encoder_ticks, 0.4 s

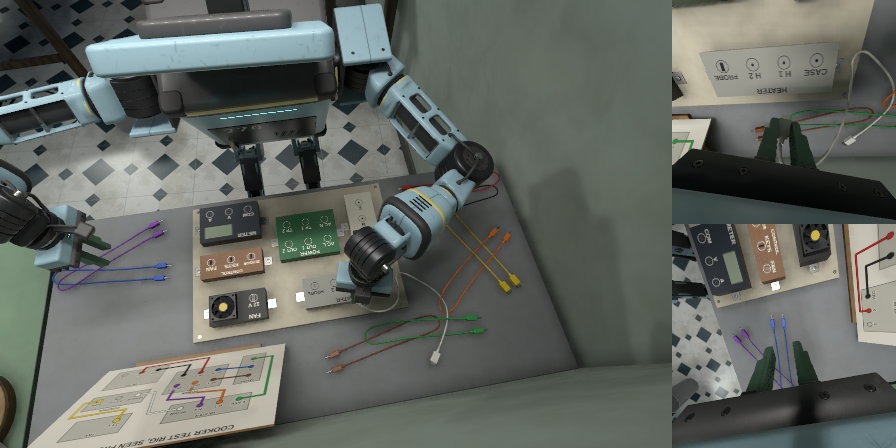R joints 139 78 -94 119 -71 95 -47, 400 -358 224, 0 18 -98, 100 0 0, 25. L joints 104 36 -71 100 73 -94 43, 557 166 125, 18 -5 -98, 29 96 0, 16. Torso joints 395. Base. Camera 718 82 932, -40 7 -91, 16 99 0
3627,2940,973,3403,1241,3129,1509,25,3231,2459,1240,3182,2879,973,2536,16,395,0,0,2048

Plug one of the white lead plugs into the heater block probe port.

3627,2940,973,3403,1241,3129,1509,25,3179,2513,1273,3283,2893,1119,2223,0,395,0,0,2048
